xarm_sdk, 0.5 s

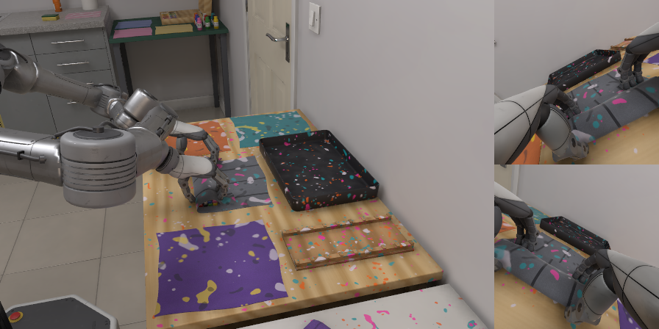R 598 -76 822, 13 17 -98, 99 0 13, 54, tips 13 16 134, 25 85 135, 6 87 135, -11 85 131. L 605 71 822, 13 -17 -98, -99 0 -13, 53, tips 13 -16 134, 25 -85 136, 6 -85 135, -11 -85 131. Base. Camera 524 -1008 1427, 17 85 -49, 97 -22 -4
right.set_servo_cartesian([598.5, -76.3, 822.1, 172.2, -9.5, 91.6])
right.set_gripper_position(444)
right.move_thumb(12.8, 15.6, 134.0)
right.move_index(24.9, 85.2, 135.3)
right.move_middle(6.2, 86.7, 135.4)
right.move_ring(-11.2, 84.8, 131.3)
left.set_servo_cartesian([604.9, 71.2, 821.7, -172.3, -9.9, -91.3])
left.set_gripper_position(435)
left.move_thumb(12.8, -15.7, 134.2)
left.move_index(24.7, -85.4, 135.5)
left.move_middle(6.4, -84.7, 135.4)
left.move_ring(-11.3, -85.1, 131.4)
base.move(0.0, 0.0, 0.0)

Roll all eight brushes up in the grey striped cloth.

right.set_servo_cartesian([598.9, -75.6, 821.3, 172.2, -9.5, 91.6])
right.set_gripper_position(352)
right.move_thumb(13.7, 25.3, 133.5)
right.move_index(24.9, 78.8, 135.4)
right.move_middle(6.2, 82.9, 135.4)
right.move_ring(-11.2, 78.5, 131.4)
left.set_servo_cartesian([604.9, 71.3, 821.8, -172.2, -9.9, -91.2])
left.set_gripper_position(196)
left.move_thumb(14.2, -30.6, 132.3)
left.move_index(24.7, -76.6, 134.6)
left.move_middle(6.4, -77.8, 134.5)
left.move_ring(-11.2, -77.1, 131.5)
base.move(-0.1, 0.0, 0.0)
